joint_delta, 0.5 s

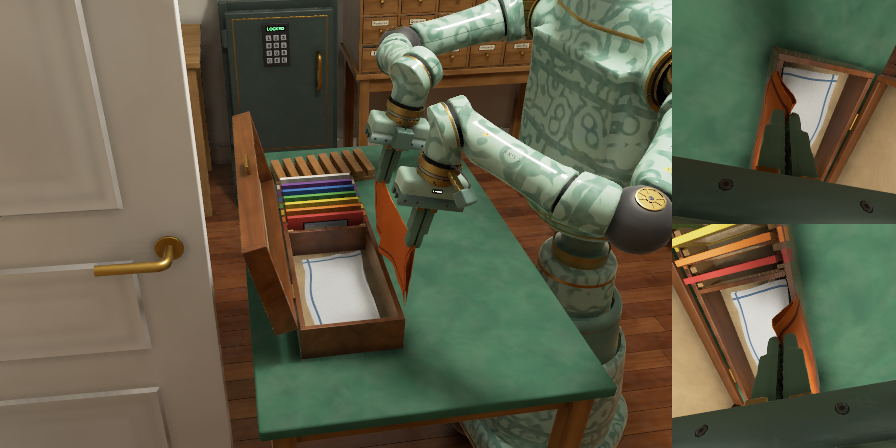R joints 80 14 -76 96 106 -125 38, 484 -20 1032, 23 -3 -97, -96 13 -23, 2. L joints 74 40 -66 105 105 -116 -1, 509 189 1030, 22 -4 -98, 97 -13 22, 2. Torso joints 377. Base. Camera 900 1013 1657, -25 -80 -55, -96 29 0

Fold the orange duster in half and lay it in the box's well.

R471484548349275612280498 L484384544309285638334498 B500500500
